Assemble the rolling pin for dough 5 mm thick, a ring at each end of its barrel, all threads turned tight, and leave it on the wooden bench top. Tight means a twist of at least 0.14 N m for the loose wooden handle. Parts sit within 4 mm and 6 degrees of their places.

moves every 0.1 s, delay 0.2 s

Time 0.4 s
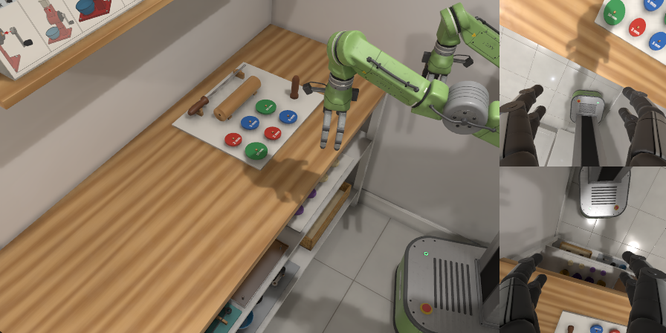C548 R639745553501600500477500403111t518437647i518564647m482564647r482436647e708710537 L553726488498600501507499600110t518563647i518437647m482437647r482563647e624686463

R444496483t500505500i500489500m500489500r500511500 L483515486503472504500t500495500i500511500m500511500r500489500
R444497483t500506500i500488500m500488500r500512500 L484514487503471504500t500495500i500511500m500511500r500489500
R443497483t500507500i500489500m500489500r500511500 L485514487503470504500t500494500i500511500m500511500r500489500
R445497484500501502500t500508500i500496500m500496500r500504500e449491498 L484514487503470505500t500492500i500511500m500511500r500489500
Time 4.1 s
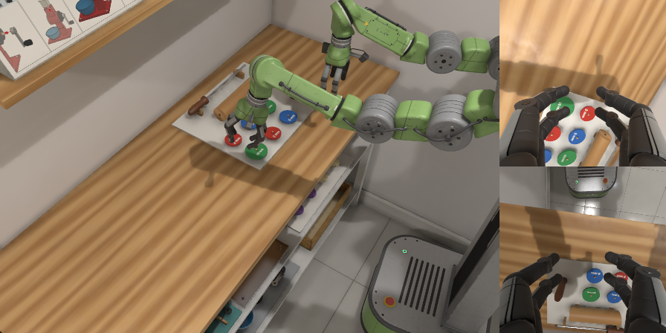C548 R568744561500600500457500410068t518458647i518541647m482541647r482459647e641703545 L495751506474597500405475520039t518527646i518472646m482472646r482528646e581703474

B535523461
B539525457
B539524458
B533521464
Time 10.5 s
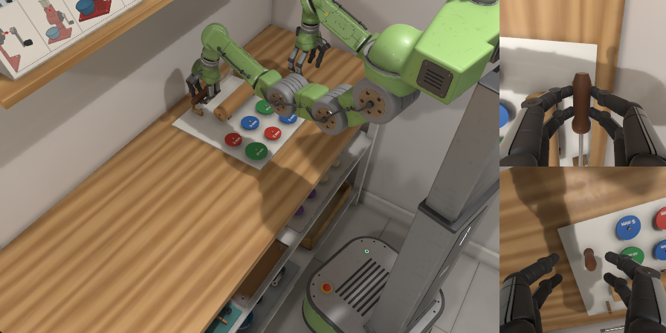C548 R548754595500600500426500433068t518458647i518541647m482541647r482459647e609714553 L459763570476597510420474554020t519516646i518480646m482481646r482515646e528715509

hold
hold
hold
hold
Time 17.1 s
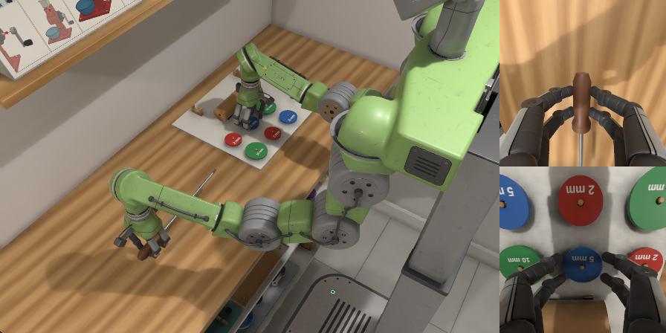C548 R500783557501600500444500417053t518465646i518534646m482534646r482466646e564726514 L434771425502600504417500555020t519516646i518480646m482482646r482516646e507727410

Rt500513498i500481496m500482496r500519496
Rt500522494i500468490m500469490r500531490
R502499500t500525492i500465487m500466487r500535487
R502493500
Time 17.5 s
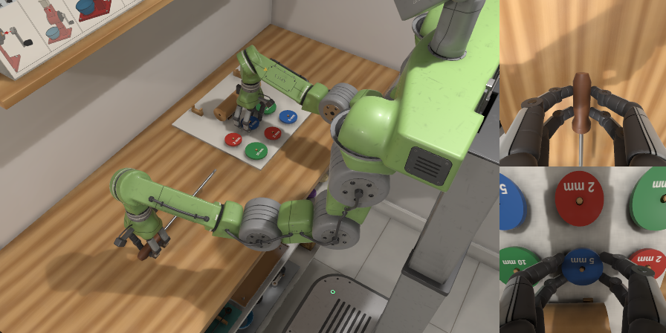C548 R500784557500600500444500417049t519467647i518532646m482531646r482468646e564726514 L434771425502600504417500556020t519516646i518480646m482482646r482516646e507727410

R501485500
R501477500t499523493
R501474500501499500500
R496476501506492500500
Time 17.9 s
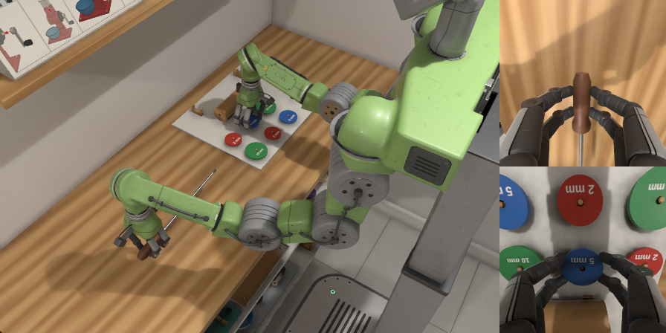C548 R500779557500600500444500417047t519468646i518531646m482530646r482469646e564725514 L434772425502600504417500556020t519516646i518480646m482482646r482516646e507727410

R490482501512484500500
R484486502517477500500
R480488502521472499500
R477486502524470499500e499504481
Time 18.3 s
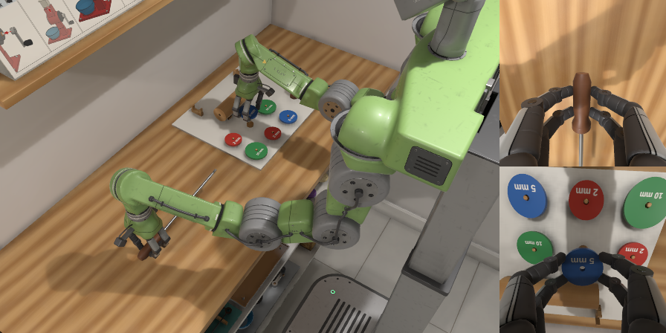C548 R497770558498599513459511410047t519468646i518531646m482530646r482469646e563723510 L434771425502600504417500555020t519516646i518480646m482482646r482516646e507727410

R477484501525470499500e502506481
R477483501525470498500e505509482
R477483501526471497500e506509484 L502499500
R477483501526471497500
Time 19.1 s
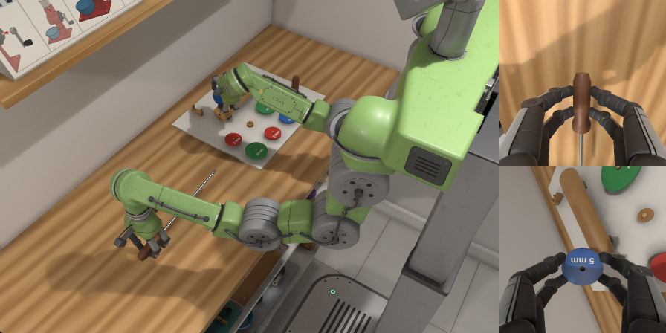C548 R474757561468568566539573444047t519468646i518531646m482530646r482469646e568730497 L434772425502600504417500556020t519516646i518480646m482482646r482516646e507727410

R483497496528474495500
R484499493529474495500
R486500490529474496500
R488501487529474496500
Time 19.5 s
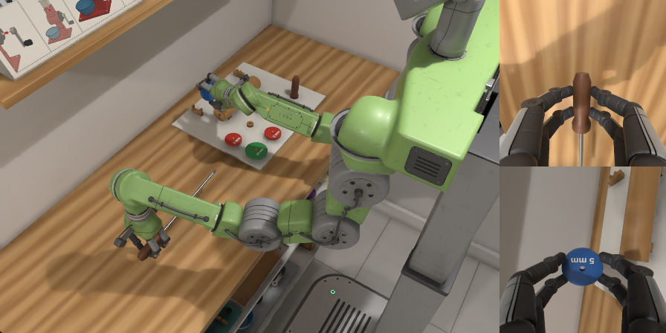C548 R465753559445542572558581497047t519468646i518531646m482530646r482469646e575737494 L434772425502600504417500556020t519516646i518480646m482482646r482516646e507727410

R489501484529474497500
R491501481529474497500
R493500479529474498500
R495498477530475499500
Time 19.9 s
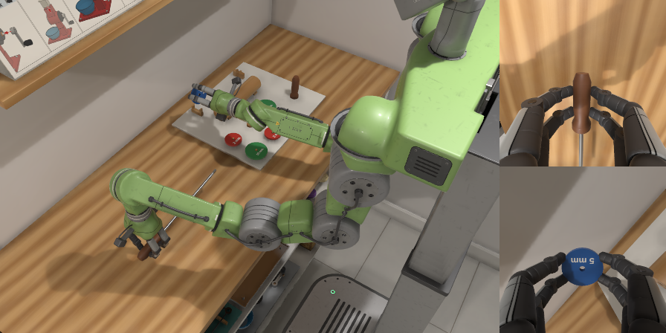C548 R458753552420517558553566553047t519468646i518531646m482530646r482469646e583741493 L434772425502600504417500556020t519516646i518480646m482482646r482516646e507727410

R496495478530476500500 Li501535481m501532484r501471485
R498493478531476501500i501466487m501467488r501534488
R500492478531477501500i501466487m501467488r501534488
R502495479531478501500i501466487m501468488r501534488
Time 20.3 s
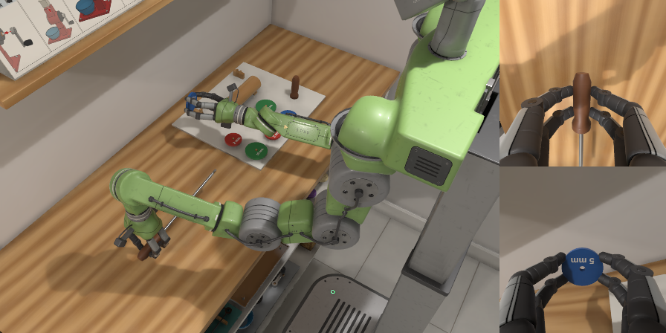C548 R454750541404499529527530591047t519468646i518531646m482530646r482469646e585737495 L434772425502600504417500556020t519516646i518480646m482482646r482516646e507727410

R504496480532478501500i501466487m501468488r501534488
R506499480532478501500i501466487m501468488r501534488
R508501481532478501500i501466487m501467488r501534488
R510505481532478502500i501466487m501467488r501534488
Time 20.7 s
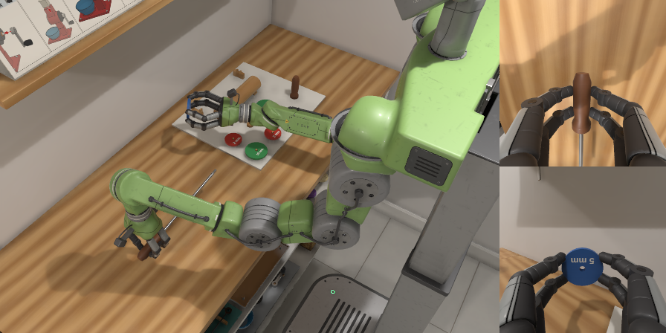C548 R455748530401492493494482598047t519468646i518531646m482530646r482469646e583736499 L434772425502600504417500556020t519516646i518480646m482482646r482516646e507727410

R512507479532478502500i502466487m502468488r502534488
R514510477532478503500i502466487m502468488r502534488
R515512476531477504500i502466487m502468488r502534488
R516514475530476506500i502466487m502468488r502534488
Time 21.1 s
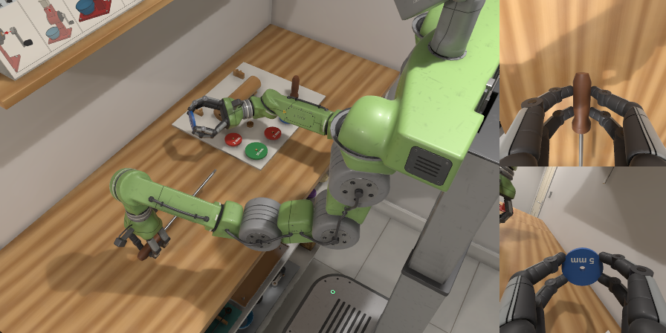C548 R459751519409501459467439572047t519468646i518531646m482530646r482469646e579735503 L434772425502600504417500556020t519516646i518480646m482482646r482516646e507727410

R517514475530475507500i502466487m502468488r502534488
R518515476529475508500i502466487m502468488r502534488
R518515478527475509500i502466487m502468488r502534488
R516513482522478508500i502466487m502468488r502534488
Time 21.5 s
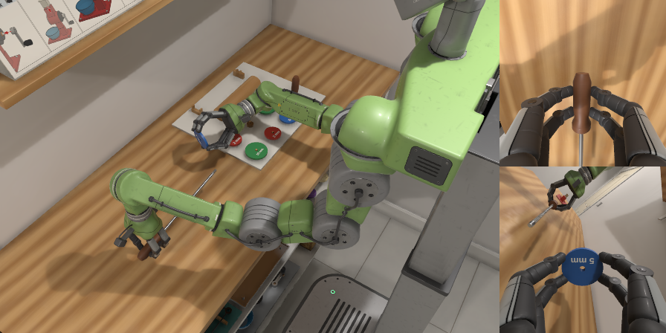C548 R466758507428519433457412522047t519468646i518531646m482530646r482469646e575734506 L434772425502600504417500556020t519516646i518480646m482482646r482516646e507727410

R513509488516483506500i502466487m502468488r502534488
R508504494509490503500i502466487m502468488r502534488
R504501499503496501500i502466487m502468488r502534488
Ri502466487m502468488r502534488
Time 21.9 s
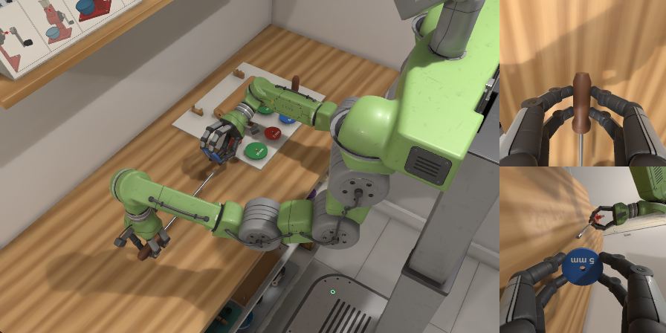C548 R473764499446534423466407483047t519468646i518531646m482530646r482469646e572733507 L434772425502600504417500556020t519516646i518480646m482482646r482516646e507727410

Ri502466487m502468488r502534488
R501499500i502466487m502468488r502534488
Ri502466487m502468488r502534488
R503499496i502466487m502468488r502534488
R507499491i502466487m502468488r502534488
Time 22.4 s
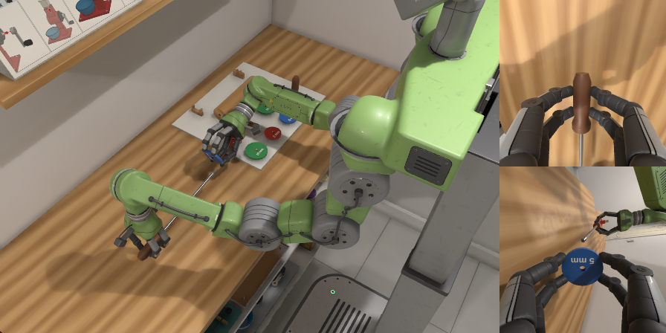C548 R473764499448534422467407481047t519468646i518531646m482530646r482469646e571732507 L434772425502600504417500556020t519516646i518480646m482482646r482516646e507727410

R510499487500499500500i502466487m502468488r502534488
R510500485i502466487m502468488r502534488
R508500486i502466487m502468488r502534488
R506500487500499499500i502466487m502468488r502534488
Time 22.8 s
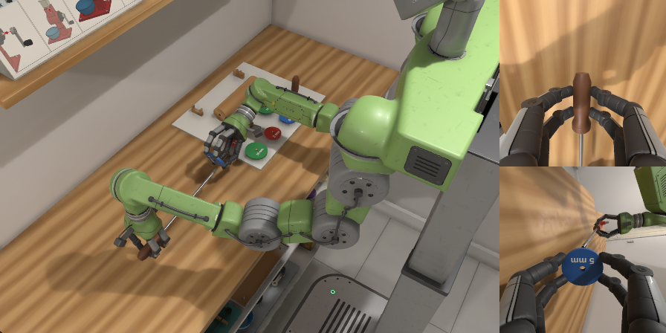C548 R476764495448535422467408481047t519468646i518531646m482530646r482469646e575734504 L434772425502600504417500555020t519516646i518480646m482482646r482516646e507727410

R502499489i502466487m502468488r502534488
R499500492i503466487m503468488r503534488
R499500496i503466487m503468488r503534488
Ri503466487m503468488r503534488
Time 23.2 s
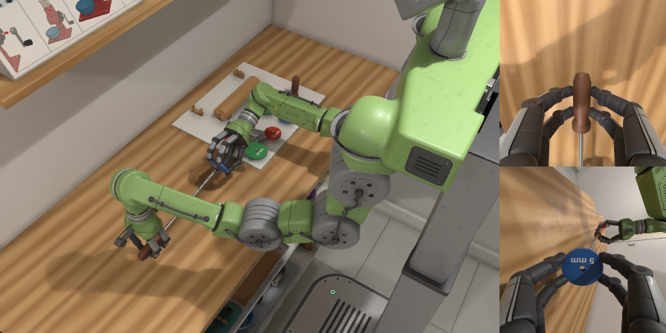C548 R477765489449535421466408481047t519468646i518531646m482530646r482469646e576735502 L434772425502600504417500556020t519516646i518480646m482482646r482516646e507727410

Ri503466487m503468488r503534488 Li501535481m501532484r501471486
R502499500t498523493i503466487m503468488r503534488
Ri503466487m503468489r503534488
R501499499i503466487m503468488r503534488
R500499498i503466487m503467488r503534488
R500500497500501501500i503466487m503467488r503534488
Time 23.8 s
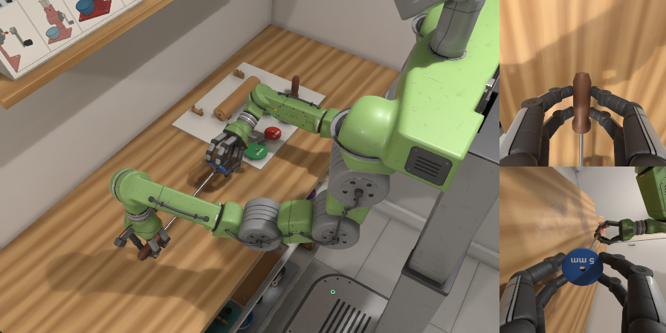C548 R477765489449535421466408481047t519468646i518531646m482530646r482469646e576735502 L434772425502600504417500556020t519516646i518480646m482482646r482516646e507727410

R500501498i503466487m503467488r503534488
R500501498498500502500i503466487m503467488r503534488
R500501498494500504500i503466487m503467488r503534488
R500501498491500506500i503466487m503467488r503534488
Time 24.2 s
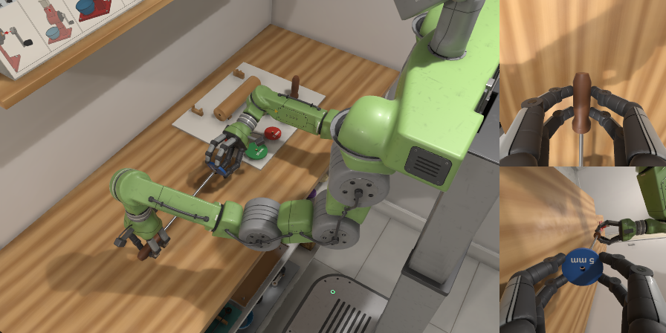C548 R476765488448534422467407481047t518468646i518531646m482530646r482469646e576736501 L434772425502600504417500556020t519516646i518480646m482482646r482516646e507727410

R500502498490500507500i503466487m503467488r503534488
R500501498492500505500i503466487m503467488r503534488
Ri503466487m503467488r503534488
R501499500499500501500i503466487m503467488r503534488
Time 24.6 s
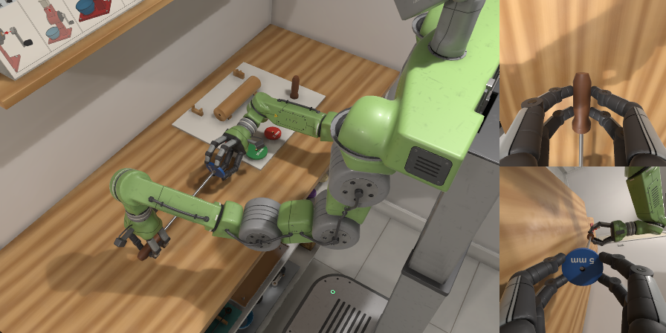C548 R475766487446519418475403493047t518468646i518531646m482530646r482469646e575737502 L434772425502600504417500556020t519516646i518480646m482482646r482516646e507727410

Ri503466487m503467488r503534488
Ri503466487m503467488r503534488
R500500498i503466487m503467488r503534488
R498500494499500501500i503466487m503467488r503534488
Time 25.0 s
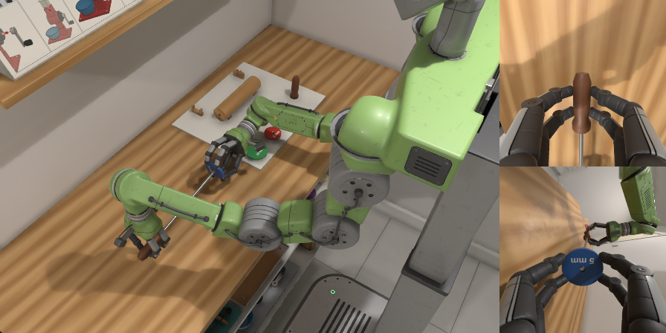C548 R475766487446517418476403495047t518468646i518531646m482530646r482469646e575737502 L434772425502600504417500555020t519516646i518480646m482482646r482516646e507727410

R496501492497500502500t500512497i502482495m502483496r502518496
R496501491497500502500t500499500i500499500m500499500r500501500
R496501491497500502500i500501500m500501500r500499500
R496500491497500502500t500499500i500501500m500501500r500499500
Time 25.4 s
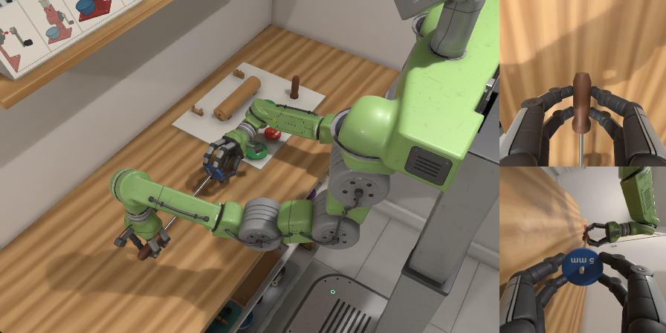C548 R473766484446514417478402498048t519468646i518531646m482531646r482468646e574738502 L434772425502600504417500555020t519516646i518480646m482482646r482516646e507727410

R497500494498500502500t500499500i500501500m500501500r500499500
Rt500498500i500502500m500502500r500498500
R501499500t500492500i500509500m500510500r500491500
Rt499491500i500510500m500511500r500490500
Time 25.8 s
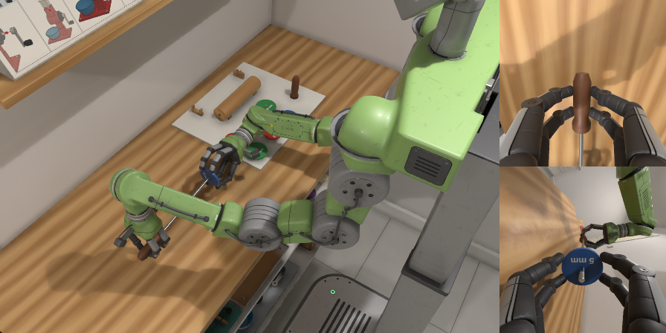C548 R471767481446510417481402501053t519465646i518534646m482533646r482466646e572738501 L434772425502600504417500556020t519516646i518480646m482482646r482516646e507727410

Rt499493500i500507500m500507500r500493500 Lt499477489i501535481m501532485r501471486
Rt500499500r500498500 Li501535481m501532484r501471485
R505499506 Li501535481m501532484r501471485
R511498514 Li501535481m501532484r501471486
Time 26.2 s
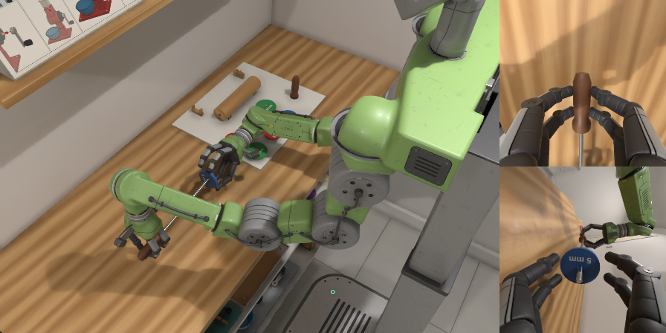C548 R471766481445510417481402501070t518457646i518542646m482542646r482457647e572738501 L434772425502600504417500555020t518516646i518481646m482482646r482516646e507727410

R515497524502498501500 Li501535481m501532484r501471486
R517497531506495502500 Li501535481m501532484r501471486
R515496537511492503500 Li501535481m501532484r501471485
R512496541516488504500
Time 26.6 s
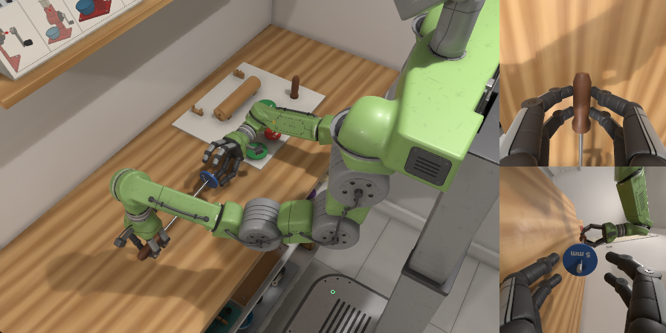C548 R476766488447511416482402498069t519458646i518542646m482542646r482457647e573737505 L434772425502600504417500556020t518516646i518481646m482482646r482516646e507727410

R510496544520485505500
R508496546523483506500
R507496546525482506500
R508496545525481506500
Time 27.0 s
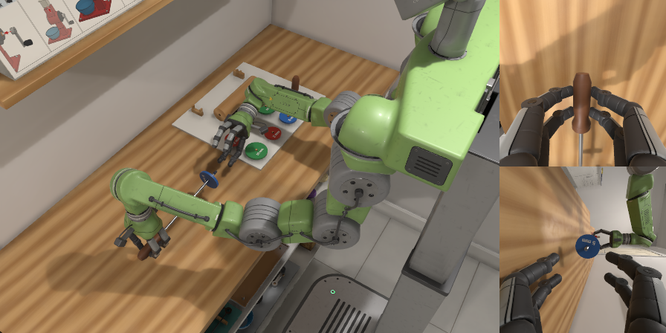C548 R481765507461530413491405472068t519458646i518542646m482542646r482458647e564728518 L434772425502600504417500555020t518516646i518481646m482482646r482516646e507727410

R509496545525481506500
R508496545525482506500
R508496544526482507500
R509496544526482507500
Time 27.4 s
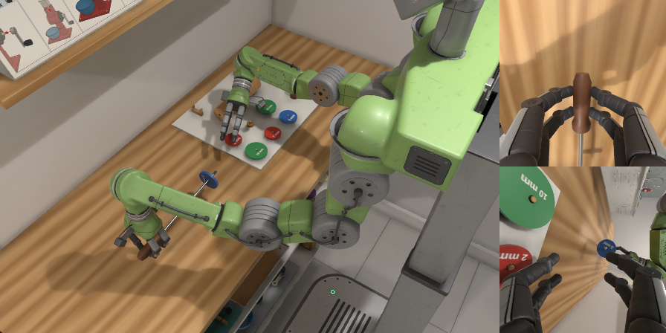C548 R484765527480558421512421440068t519458646i518542646m482542646r482458647e555715529 L434772425502600504417500556020t518516646i518481646m482482646r482516646e507727410

R509496544525482506500
R508496543525482506500
R508497543525482507500
R509497543525482507500
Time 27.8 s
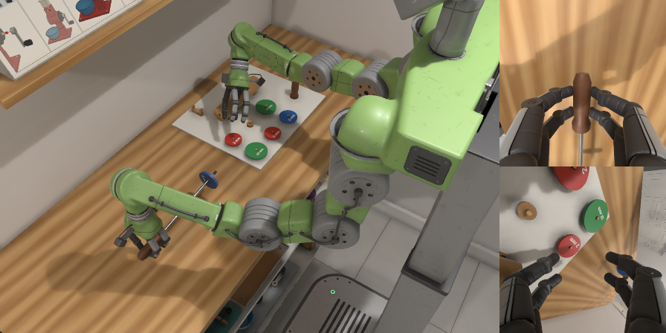C548 R488765547492582443538450422068t519458646i518542646m482542646r482458647e552710533 L434772425502600504417500555020t518516646i518481646m482482646r482516646e507727410

R510497543525482507500
R510498542525482507500
R509499541525483507500
R509498540524484506500
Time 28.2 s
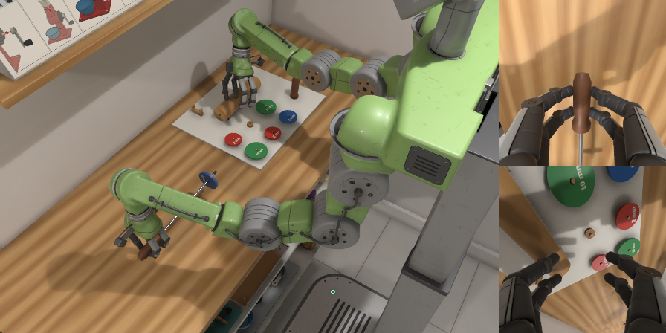C548 R491765568494596474563484424068t519458646i518542646m482542646r482458647e553714533 L434772425502600504417500556020t518516646i518481646m482482646r482516646e507727410

R508499534521486505500
R506499528517488505500
R505499517511492503500
R503499506
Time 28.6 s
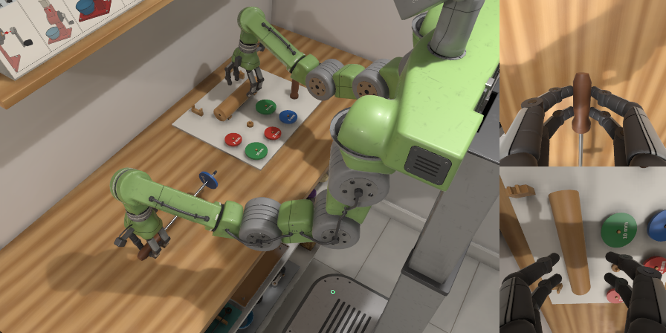C548 R494764585488599504579512440068t519458646i518542646m482542646r482458647e558721531 L434772425502600504417500555020t518516646i518481646m482482646r482516646e507727410

hold
hold
hold
hold
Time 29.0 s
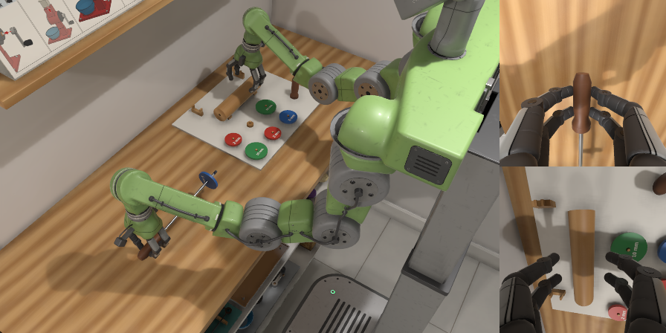C548 R495764588486599510582517445068t519458646i518542646m482542646r482458647e558722531 L434772425502600504417500556020t518516646i518481646m482482646r482516646e507727410

R500508500t500503500i500497500m500497500r500503500
R498517501t500505500i500493500m500493500r500507500
R497522501t500502500i500498500m500498500r500502500
R497522501t500505500i500493500m500493500r500507500
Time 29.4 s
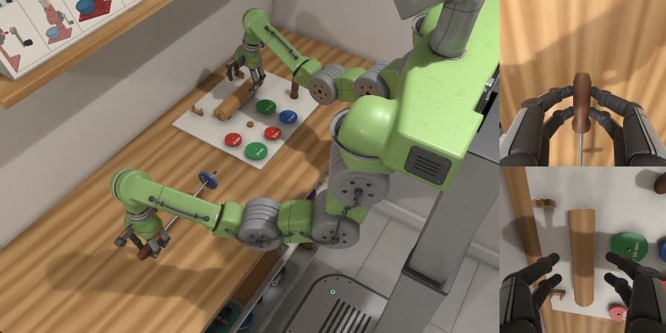C548 R494767588486599509582517445066t519459646i518541646m482541646r482459647e558722531 L434772425502600504417500556020t518516646i518481646m482482646r482516646e507727410

R498521502t500499500i500501500m500501500r500499500
R499518501t500502500i500497500m500497500r500503500
R500513500t500505500i500495500m500495500r500505500
R500508500501500501500t500505500i500495500m500495500r500505500
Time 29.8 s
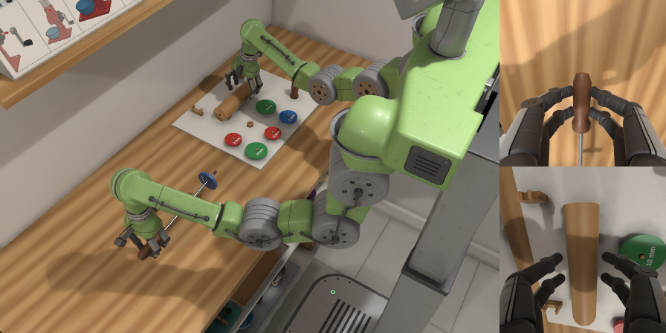C548 R493777589486599509582517445058t519462646i518537647m482537646r482463647e558723531 L434772425502600504417500556020t518516646i518481646m482482646r482516646e507727410

R500504500t500505500i500495500m500495500r500505500
Rt500501500i500499500m500499500r500501500
Rt500510498i500486497m500486497r500515497
Rt500519495i500473492m500473492r500528492
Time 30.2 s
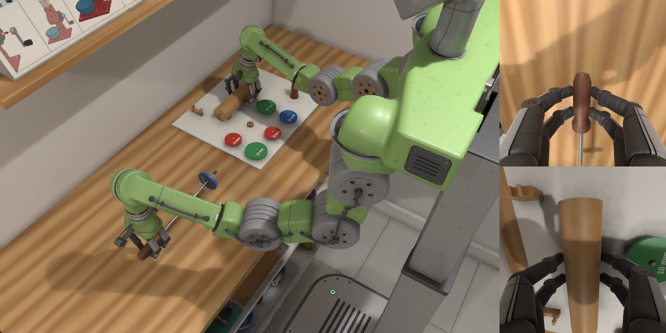C548 R492780590485598510581518445051t519466647i518533647m482533647r482466647e558723531 L434772425502600504417500556020t518516646i518481646m482482646r482516646e507727410

Rt500525492i500464487m500464487r500536487
R501492499
R502484498i500466488m500466488
R501477492
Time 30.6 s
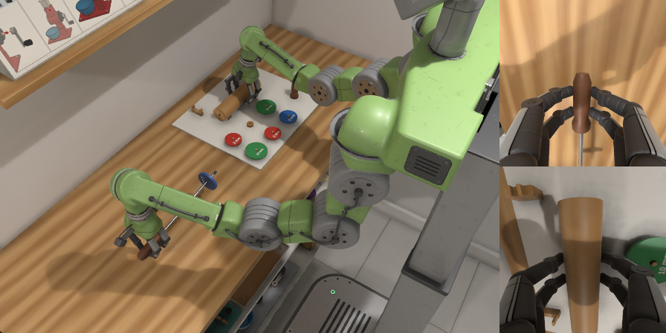C548 R492780590486598510581517445047t519468646i518531646m482531646r482468646e558723531 L434772425502600504417500556020t518516646i518481646m482482646r482516646e507727410

R502474483501500500500
R503476470503500500500
R503480459504499500500
R504486450504499499500
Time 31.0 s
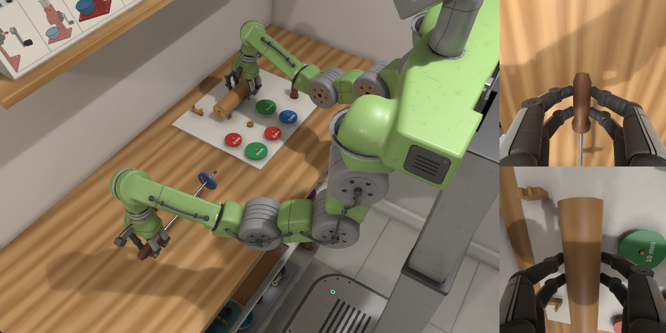C548 R493771585486598512581519445047t519468646i518531646m482531646r482468646e559727526 L434772425502600504417500555020t518516646i518481646m482482646r482516646e507727410

R504490444505500499500
R504493442505500499500
R504494442504499499500
R504494441504499499500
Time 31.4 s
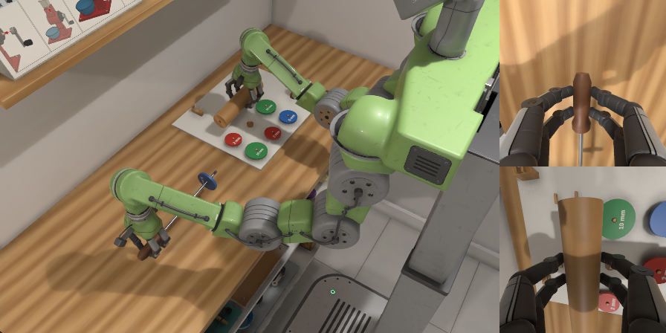C548 R494766563486597520582522447047t519468646i518531646m482531646r482468646e564736511 L434772425502600504417500555020t518516646i518481646m482482646r482516646e507727410

R505494441505499499500
R505494444505500499500e507509473
R504494447504500499500e505506476
R503495456503499499500e503503481
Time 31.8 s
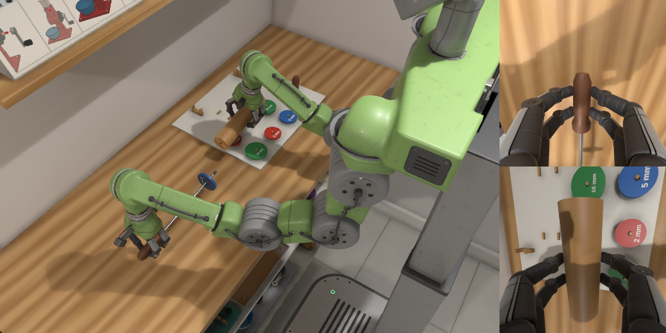C548 R496764538487595528583526450047t519468646i518531646m482531646r482468646e569741497 L434772425502600504417500556020t518516646i518481646m482482646r482516646e507727410

R503496466502499499500e502500486
R502498481e500499492
R501498493e499498498
Re498499500
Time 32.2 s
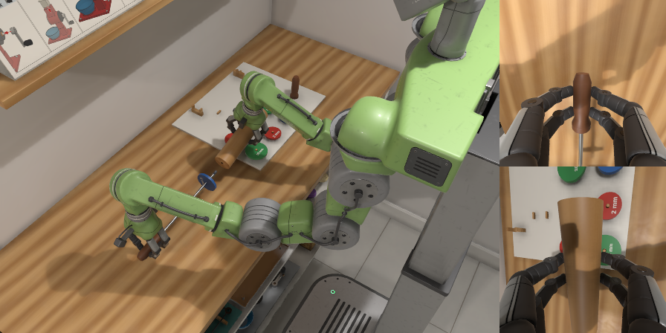C548 R497762520488594532583527452047t519468646i518531646m482531646r482468646e570742490 L434772425502600504417500556020t518516646i518481646m482482646r482516646e507727410

hold
hold
R500494495
R498491490499500501500
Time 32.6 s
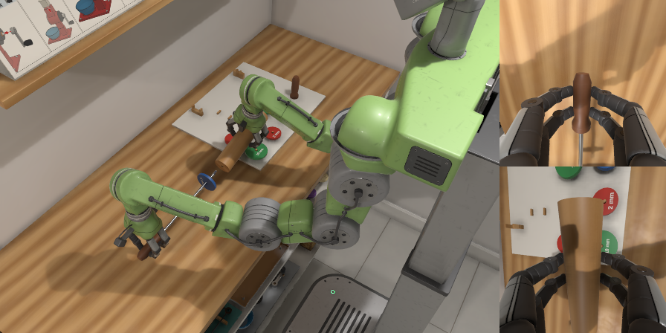C548 R497763520488594532583527452047t519468646i518531646m482531646r482468646e570742490 L434772425502600504417500556020t518516646i518481646m482482646r482516646e507727410

R497491488
R496493487
R496495490
R497497493499500501500
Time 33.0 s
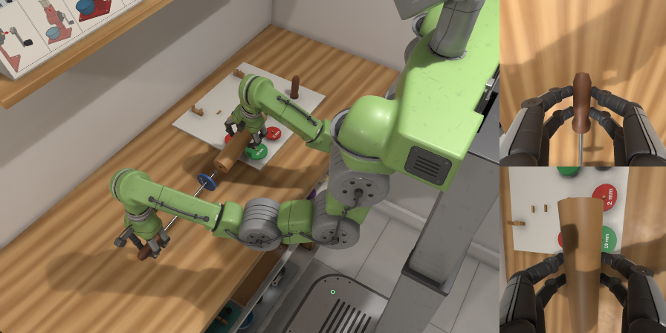C548 R495760516487594531583527452047t519468646i518531646m482531646r482468646e568740489 L434772425502600504417500555020t518516646i518481646m482482646r482516646e507727410

hold
hold
hold
hold
